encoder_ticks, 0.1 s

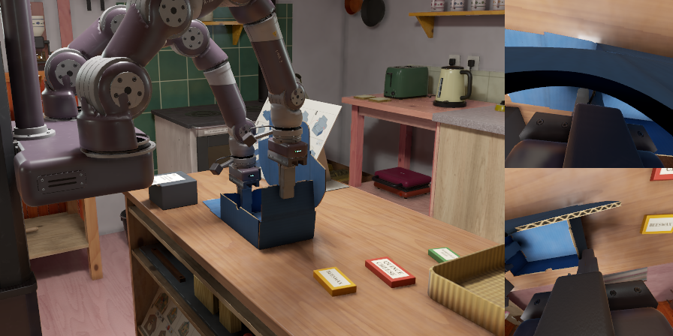R joints -8 37 21 97 0 25 12, 453 -131 137, 1 0 -100, -6 -100 0, 0. L joints -11 51 37 70 0 20 7, 474 112 18, 2 0 -100, -6 -100 0, 6. Torso joints 844. Base. Camera -184 -1110 516, 47 84 -26, 87 -49 -1
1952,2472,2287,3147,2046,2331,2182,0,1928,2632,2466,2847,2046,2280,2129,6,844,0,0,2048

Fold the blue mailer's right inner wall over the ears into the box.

1955,2477,2284,3140,2048,2335,2178,0,1930,2651,2459,2832,2055,2293,2119,0,843,0,0,2048
